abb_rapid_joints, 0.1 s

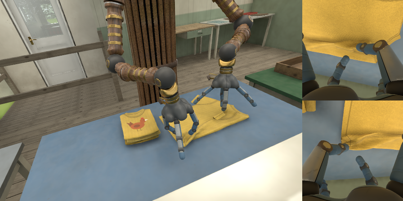R joints 56 20 -73 95 27 -87 -38, 644 -167 68, 15 21 -97, 51 82 26, 34, tips 0 -27 179, 146 0 158, 0 27 179, -146 0 157. L joints 62 45 -114 107 33 -73 22, 565 121 65, 22 -13 -97, -77 59 -25, 34, tips 0 27 179, 146 0 157, 0 -27 179, -145 0 158. Torso joints 550. Base. Camera 1093 -437 586, -81 24 -54, 35 93 -11
T_ROB_R: MoveAbsJ [56.0,19.9,-73.5,94.6,27.5,-87.2,-37.8], vmax, fine, tool0;
T_ROB_R: g_MoveTo 33.7;
T_ROB_R: Set_thumb [0.0,-26.6,178.9];
T_ROB_R: Set_index [145.5,0.0,157.6];
T_ROB_R: Set_middle [0.2,26.6,178.6];
T_ROB_R: Set_ring [-146.3,0.0,157.3];
T_ROB_L: MoveAbsJ [61.5,45.1,-114.4,107.5,33.0,-73.0,21.9], vmax, fine, tool0;
T_ROB_L: g_MoveTo 34.2;
T_ROB_L: Set_thumb [0.0,26.7,178.7];
T_ROB_L: Set_index [145.8,0.0,157.5];
T_ROB_L: Set_middle [-0.3,-27.1,178.8];
T_ROB_L: Set_ring [-145.5,0.0,157.8];
Set_torso [549.7];
Set_base [0.0,0.0,0.0];

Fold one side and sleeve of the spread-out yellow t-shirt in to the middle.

T_ROB_R: MoveAbsJ [51.8,24.4,-73.6,91.6,30.5,-87.4,-38.5], vmax, fine, tool0;
T_ROB_R: g_MoveTo 34.2;
T_ROB_R: Set_thumb [0.0,-26.7,178.8];
T_ROB_R: Set_index [146.0,0.0,157.2];
T_ROB_R: Set_middle [0.2,27.2,178.7];
T_ROB_R: Set_ring [-146.3,0.0,157.5];
T_ROB_L: MoveAbsJ [56.9,47.7,-112.1,104.4,38.7,-72.6,14.8], vmax, fine, tool0;
T_ROB_L: Set_index [146.3,0.0,157.1];
T_ROB_L: Set_middle [-0.3,-27.2,178.8];
T_ROB_L: Set_ring [-145.8,0.0,157.5];
